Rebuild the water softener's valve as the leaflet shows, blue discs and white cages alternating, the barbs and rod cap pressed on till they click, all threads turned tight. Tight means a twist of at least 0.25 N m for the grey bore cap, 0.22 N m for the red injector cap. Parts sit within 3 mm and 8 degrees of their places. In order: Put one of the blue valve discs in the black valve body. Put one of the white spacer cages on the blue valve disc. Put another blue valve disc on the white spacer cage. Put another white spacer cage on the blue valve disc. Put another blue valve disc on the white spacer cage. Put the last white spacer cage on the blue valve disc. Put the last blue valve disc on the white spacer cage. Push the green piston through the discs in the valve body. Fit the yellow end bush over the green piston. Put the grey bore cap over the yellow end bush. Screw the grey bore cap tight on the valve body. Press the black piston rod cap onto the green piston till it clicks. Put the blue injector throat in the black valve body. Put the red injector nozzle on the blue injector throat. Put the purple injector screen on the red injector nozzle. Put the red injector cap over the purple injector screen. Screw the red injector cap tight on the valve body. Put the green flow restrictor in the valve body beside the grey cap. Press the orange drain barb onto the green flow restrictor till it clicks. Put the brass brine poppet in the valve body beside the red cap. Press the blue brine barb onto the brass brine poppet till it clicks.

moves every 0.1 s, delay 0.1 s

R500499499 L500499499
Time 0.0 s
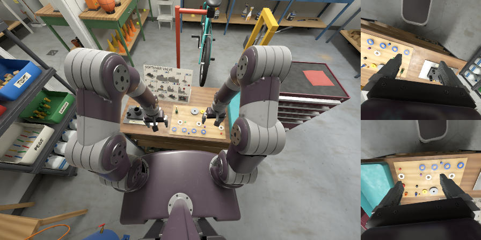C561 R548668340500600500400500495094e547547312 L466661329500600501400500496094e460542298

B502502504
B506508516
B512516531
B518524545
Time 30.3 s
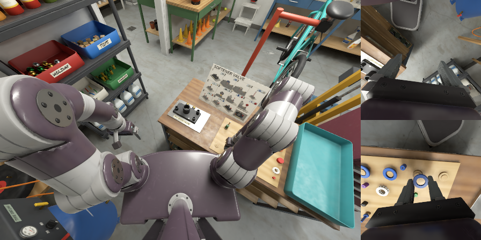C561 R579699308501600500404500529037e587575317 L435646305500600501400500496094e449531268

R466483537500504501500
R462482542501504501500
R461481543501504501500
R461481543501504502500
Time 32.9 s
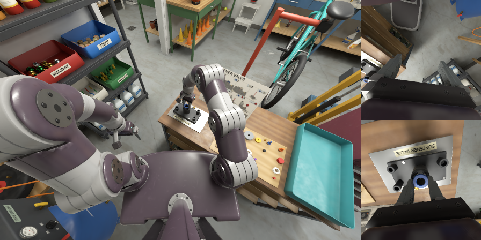C561 R511683382500600500415500552037e525577335 L436646305500600500400500496094e450531267

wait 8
R501502499
R502507499
R502509500
R501507500
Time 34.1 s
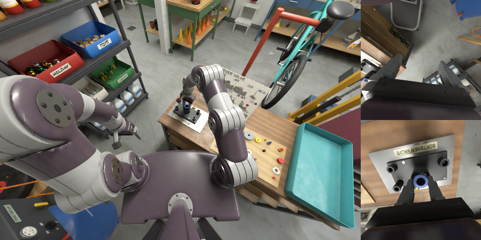C561 R512685382500600500415500552037e525578336 L436646305500600501400500496094e450531267

R501503499
hold
R500499499
hold
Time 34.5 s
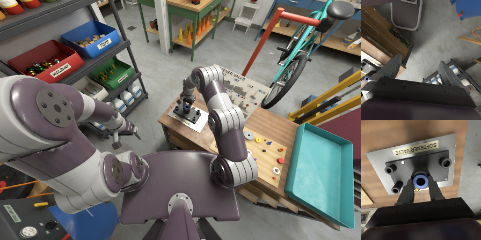C561 R512686382500600500415500552037e525579336 L436646304500600500400500496094e450531267

R500500499500500500512
hold
R501499499
hold
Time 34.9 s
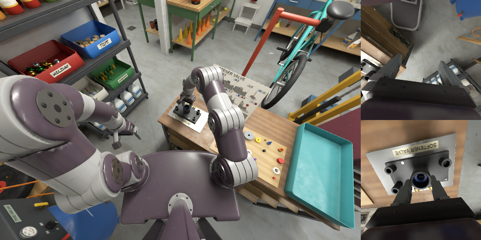C561 R512686382500600500415500552049e525579336 L436646305500600500400500496094e450531267

hold
hold
R500493499
R501487499500500500503
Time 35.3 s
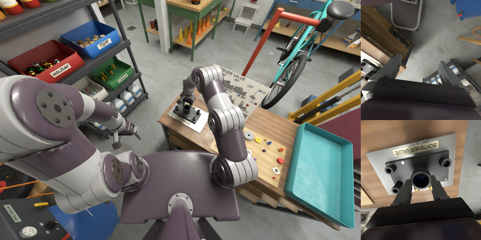C561 R512685382500600500415500552049e525579336 L436646305500600500400500496094e450531267

R504484496
R508485493
R516489487
R525495481
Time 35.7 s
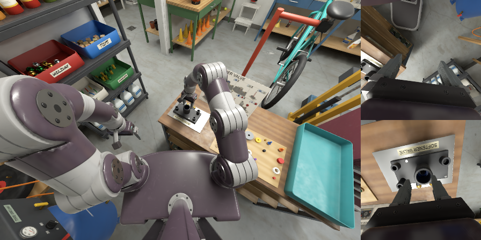C561 R515680380500600500415500552052e528572333 L436646305500600500400500496094e450531267

R535498474
R543499467
R548500463
R550502461
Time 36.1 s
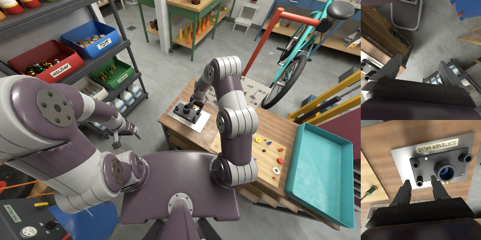C561 R532680367499600500415499552052e537564330 L436646305500600500400500496094e450531267

R550502461
R550503461
R550503461
R549504461
